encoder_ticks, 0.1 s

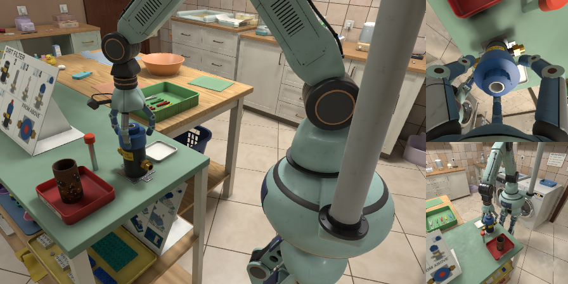R joints -8 29 102 -1 44 77, 492 73 976, 0 0 -100, 37 -93 0, 85, tips 0 -50 146, 44 25 146, -44 26 147. Torso joints 312. Base. Camera 52 662 1391, 26 -81 -52, -94 -34 5
1953,2379,3207,2037,2551,2928,85,0,-50,146,44,25,146,-44,26,147,312,0,0,2048

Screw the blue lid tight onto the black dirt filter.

1952,2379,3207,2036,2551,2599,85,0,-51,146,45,26,146,-44,25,147,312,0,0,2048
